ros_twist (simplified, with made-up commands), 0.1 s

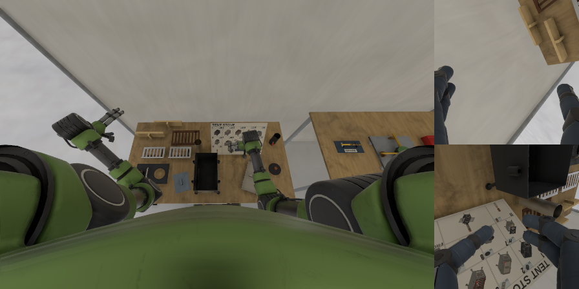R 459 -108 273, 12 55 -83, 0 84 55, 37, tips 0 -26 144, 12 28 146, -12 28 146. L 489 518 546, 76 -11 -64, -48 56 -67, 126, tips 0 75 145, 12 -74 147, -12 -74 147. Base. Head 0 66. Camera 92 1 1170, 41 0 -91, 0 -100 0

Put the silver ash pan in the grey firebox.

right_twist: {linear: {x: -0.122, y: -0.152, z: -0.017}, angular: {x: -0.58, y: -0.31, z: 1.15}}
right_gripper: {position: 0.032}
right_thumb: {thumb_x: 0.000, thumb_y: -0.110, thumb_z: 0.031}
right_index: {index_x: 0.000, index_y: 0.059, index_z: 0.024}
right_middle: {middle_x: 0.000, middle_y: 0.059, middle_z: 0.024}
left_twist: {linear: {x: 0.000, y: 0.000, z: 0.000}, angular: {x: 0.00, y: 0.00, z: 0.00}}
left_gripper: {position: 0.126}
left_thumb: {thumb_x: 0.000, thumb_y: 0.000, thumb_z: 0.000}
left_index: {index_x: 0.000, index_y: 0.000, index_z: 0.000}
left_middle: {middle_x: 0.000, middle_y: 0.000, middle_z: 0.000}
cmd_vel: {linear: {x: 0.000, y: 0.000}, angular: {z: 0.00}}
head: {pan: 0.00, tilt: 0.00}
